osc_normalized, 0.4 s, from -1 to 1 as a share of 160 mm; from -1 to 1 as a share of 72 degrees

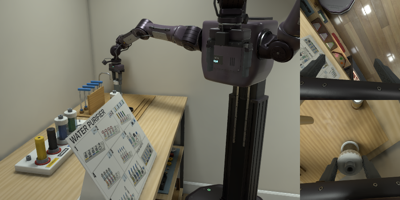R 127 -817 888, 0 0 -100, 2 -100 0, 52. L 462 221 1178, 0 0 -100, 0 100 0, 110. Base. Camera 1183 674 1363, -64 -70 -32, -74 68 -2

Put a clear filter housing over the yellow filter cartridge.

[-0.003, -0.002, -0.002, 0.001, 0.002, 0.000, 0.23, 0.000, 0.000, 0.000, 0.000, 0.000, 0.000, -1.00, 0.000, 0.000, 0.000]
